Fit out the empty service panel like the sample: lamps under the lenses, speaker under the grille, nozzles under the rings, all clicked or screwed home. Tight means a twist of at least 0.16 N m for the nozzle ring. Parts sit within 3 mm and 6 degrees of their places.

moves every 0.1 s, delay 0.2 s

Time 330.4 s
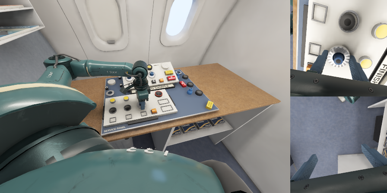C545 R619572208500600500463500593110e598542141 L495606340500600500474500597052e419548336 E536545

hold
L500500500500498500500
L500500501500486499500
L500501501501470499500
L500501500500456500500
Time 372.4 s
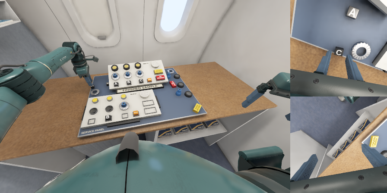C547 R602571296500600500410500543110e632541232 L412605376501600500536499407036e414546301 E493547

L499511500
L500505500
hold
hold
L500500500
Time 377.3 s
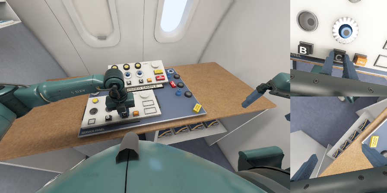C547 R602571296500600500410500543110e632541233 L475605316501600501598499520023e402554294 E493547

hold
L500506500
L500503500
L500501500
L500500500
L500499500
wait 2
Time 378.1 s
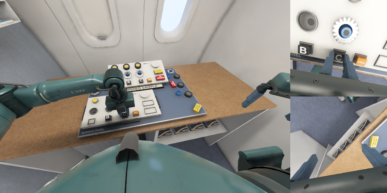C547 R602571296500600500410500543110e632541232 L475605316501600501598499520023e402553294 E493547

L500499500500500500510
L500499500500500500509
hold
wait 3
L500493500500500501528
L497485499
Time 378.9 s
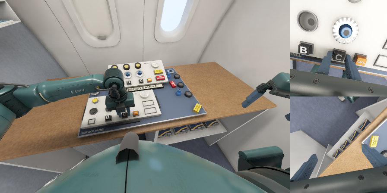C547 R602571296500600500410500543110e632541232 L475605316501600501598499520032e402553294 E493547

L485477493500497500500
L471474485500494499500
L458472478500490500500
L452471475499486500500
L450473474499482500500
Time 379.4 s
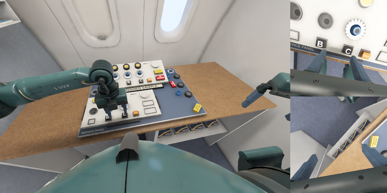C547 R602571296500600500410500543110e632541232 L464593310501600501596499528060e392548287 E493547

L450476473499481500500
L451479474499480501500
L453481475499480501500
L454482476499480501500
L455483477500480501500
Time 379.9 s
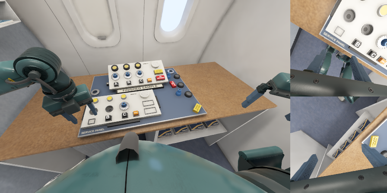C547 R602571296500600500410500543110e632541232 L438581297500600501581499558060e372542263 E493547

L454484477500480501500
L454486476500481501500
L452487475500481500500
L450487473499481500500
L448489472499481500500
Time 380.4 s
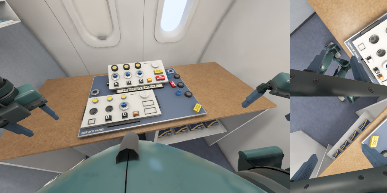C547 R602571296500600500410500543110e632541232 L413573285500600501555499583060e364537231 E493547

L448493473500483500500e509500439
L453498476500487500500
L462502480500490500500
L474505487499494501500
L484506492
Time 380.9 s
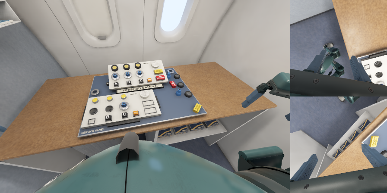C547 R602571296500600500410500543110e632541233 L388570272500600501531499595060e369537202 E493547

L492505497500499501500
hold
L500500500500500500500
hold
R499501501500500500460
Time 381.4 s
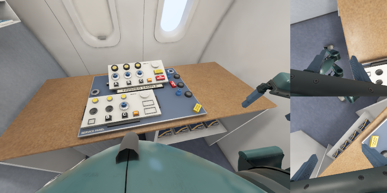C547 R602571296500600500410500543110e632541232 L384571270499600500528500596060e370536198 E493547

R497503505500500500460
R493506512500500500460
R487511523500501500460
R481516533500502500467
R476520542500502500500
R473523548500503500500
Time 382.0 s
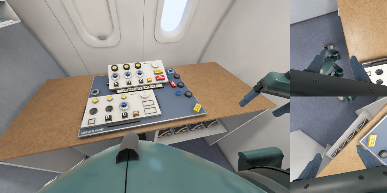C547 R598574303500600500410500544077e633539242 L384571270499600500528500596060e370536198 E493547

R472524550500504500500
R472524551500505500500
R472524551501505501500
R472524550501504501500e479502551
R472523549501504500500e475502548 Le500502500
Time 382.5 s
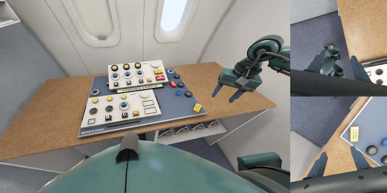C547 R584586328500600499413501550058e627539272 L384571270499600500528500596060e370536198 E493547

R474522547501504500500
R477519540
R482515532501502500500
R488511523
R493506515
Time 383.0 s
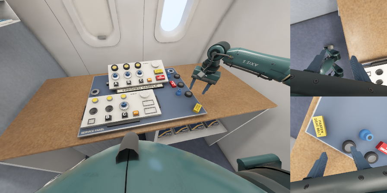C547 R571598351500600499417500555058e614541293 L384571270499600500528500596060e370536198 E493547

R497503507
R498501503
hold
hold
hold
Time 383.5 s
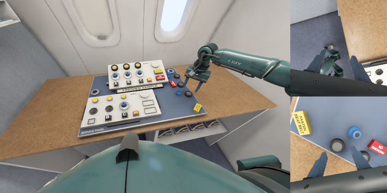C547 R568600357500600500417500556058e611542296 L384571270499600500528500596060e370536198 E493547

R502507499
R503515498
R503522497499500500500
R502523498
R501519499
R500512500
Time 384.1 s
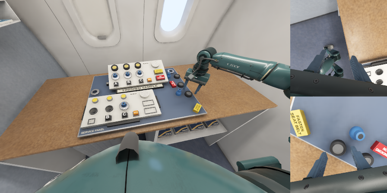C547 R569607356500600499417500556058e611544296 L384571270499600500528500596060e370536198 E493547

R500505500
hold
R500500500
hold
R500500500500500500460
R500500500500500500460
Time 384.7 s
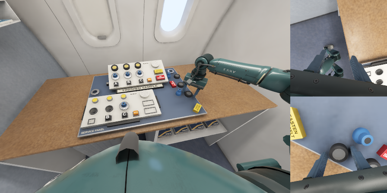C547 R569612356500600499417501556058e611545296 L384571270499600500528500596060e370536198 E493547

R500500500500500500460
R500500500500500500460
R500500500500500500490
R500500500500500500490
R500500500500500500490
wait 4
R500493500
R500485500
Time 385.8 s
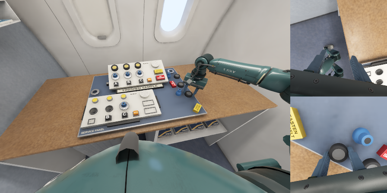C547 R569612356500600499417501556044e611545296 L384571270499600500528500596060e370536198 E493547

R499475500
R496470499
R485471499
R471478497
R456484496e482491518
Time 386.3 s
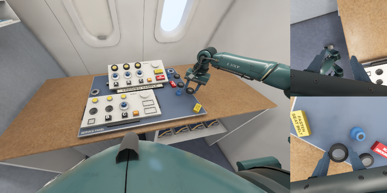C547 R568601356500600499417500556044e611542296 L384571270499600500528500596060e370536198 E493547

R447488495
R442490494
R440493494
R439496494
R438498494
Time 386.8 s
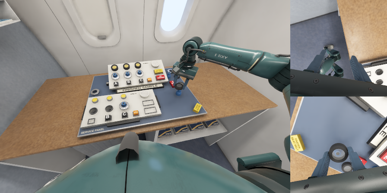C547 R542593354501600499417501556044e597538308 L384571270499600500528500596060e370536198 E493547

R439499494
R440501494
R440502494
R439504494
R439505494
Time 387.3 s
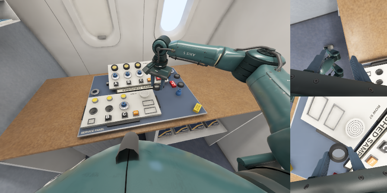C547 R510592351501600499417501556044e574539318 L384571270499600500528500596060e370536198 E493547

R441507494
R446509495
R452511496
R462512497
R471511497
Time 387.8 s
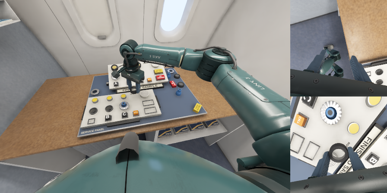C547 R480596348501600499417501556044e546541320 L384571270499600500528500596060e370536198 E493547

R483510498
R491508499
R496506500
hold
hold
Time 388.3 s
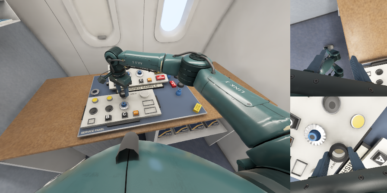C547 R469601347500600500417501556044e537543318 L384571270499600500528500596060e370536198 E493547

hold
R501501501
R500502501
R500504501
R500505500
R500505500
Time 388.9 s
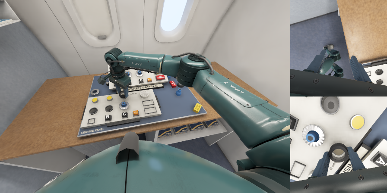C547 R468602348500600500417500556044e537544318 L384571270499600500528500596060e370536198 E493547

R500504500
hold
hold
hold
R500503500
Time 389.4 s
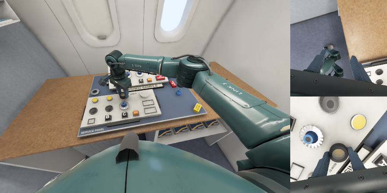C547 R468604348500600500417501556044e537545318 L384571270499600500528500596060e370536198 E493547

R500506500
R500508500
R500508500
R500509500
R500512500
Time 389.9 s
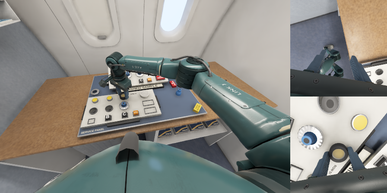C547 R468606348500600500417500556044e536546318 L384571270499600500528500596060e370536198 E493547

R500514500 L500501501
R501515500
R500515501
hold
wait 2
R500510501
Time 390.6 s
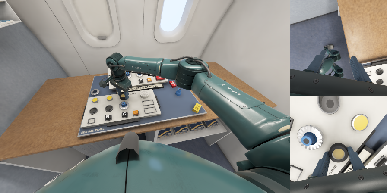C547 R468606348500600500417500556044e536546318 L384571270499600501528500596060e370536199 E493547

R500506501
R500503501
R500500501
hold
R500499501
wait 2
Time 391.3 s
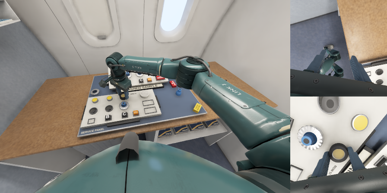C547 R468606348500600500417500556044e537546318 L384571270499600500528500596060e370536198 E493547

R500499501500501500510
hold
hold
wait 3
R500494499
R502487500
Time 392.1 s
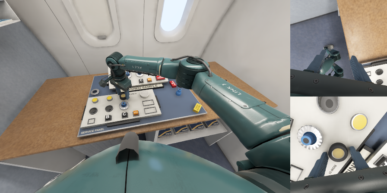C547 R468606348500600500418500557054e537545318 L384571270499600500528500596060e370536198 E493547

R510482501
R521480503
R535481505
R546484506
R554488507
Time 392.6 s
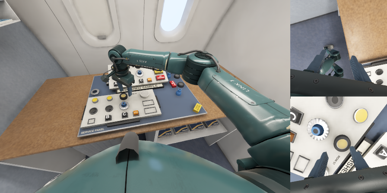C547 R477597349500600500417500556054e546541320 L384571270499600500528500596060e370536198 E493547

R557490507
R558492507
R557495507
R558498508
R558499508
